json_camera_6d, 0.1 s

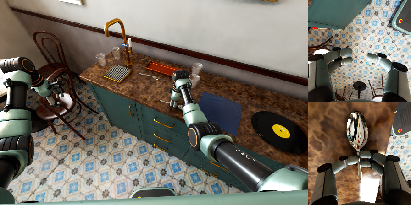R 134 17 819, -1 63 78, -44 70 -56, 0, tips 0 -11 128, 12 7 130, -12 6 130. L -503 -9 674, 6 53 84, 35 78 -52, 30, tips 0 24 129, 12 -23 130, -12 -23 130. Base. Camera 1559, 0 -63 -78
{"right": {"position": [0.134, 0.017, 0.819], "rotation": [0.896, 0.349, -0.274, -0.444, 0.698, -0.563], "gripper": 0.000, "thumb": [0.000, -0.011, 0.128], "index": [0.012, 0.007, 0.130], "middle": [-0.012, 0.006, 0.130]}, "left": {"position": [-0.503, -0.009, 0.674], "rotation": [0.935, -0.328, 0.136, 0.349, 0.780, -0.519], "gripper": 0.030, "thumb": [0.000, 0.024, 0.129], "index": [0.012, -0.023, 0.130], "middle": [-0.012, -0.023, 0.130]}, "base": [0.000, 0.000, 0.000]}

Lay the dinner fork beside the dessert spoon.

{"right": {"position": [0.134, 0.016, 0.816], "rotation": [0.896, 0.349, -0.274, -0.444, 0.697, -0.563], "gripper": 0.000, "thumb": [0.000, -0.009, 0.128], "index": [0.012, 0.004, 0.129], "middle": [-0.012, 0.003, 0.129]}, "left": {"position": [-0.502, -0.009, 0.674], "rotation": [0.935, -0.328, 0.136, 0.349, 0.780, -0.519], "gripper": 0.030, "thumb": [0.000, 0.024, 0.129], "index": [0.012, -0.023, 0.130], "middle": [-0.012, -0.023, 0.130]}, "base": [0.000, 0.000, 0.000]}
